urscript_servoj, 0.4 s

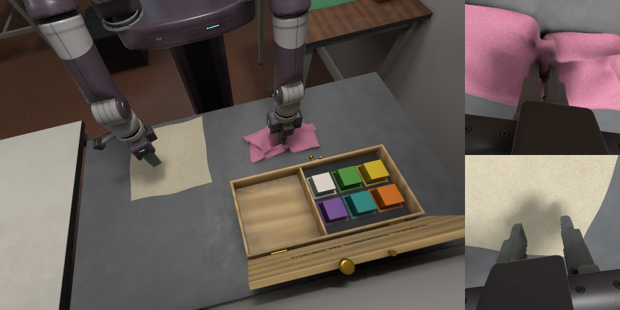R joints 2 33 39 86 0 21 -110, 443 -199 873, 0 0 -100, 95 31 0, 42. L joints 4 49 34 83 0 14 -5, 439 214 797, -1 0 -100, -2 -100 0, 9. Torso joints 765. Base. Camera 826 37 1475, -47 0 -88, 20 97 -10
servoj([0.0278, 0.5794, 0.6802, 1.5047, 0.0019, 0.3747, -1.9205]) # right
rq_move(140) # right
servoj([0.0670, 0.8609, 0.5864, 1.4558, -0.0041, 0.2467, -0.0815]) # left
rq_move(231) # left
set_torso([0.765])
set_base([0.000, 0.000, 0.0000])

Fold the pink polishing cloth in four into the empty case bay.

servoj([0.0278, 0.5810, 0.6802, 1.5037, 0.0019, 0.3744, -1.9205]) # right
servoj([0.0662, 0.8527, 0.5844, 1.4609, -0.0043, 0.2529, -0.0811]) # left
rq_move(241) # left
set_base([0.000, 0.000, -0.0001])
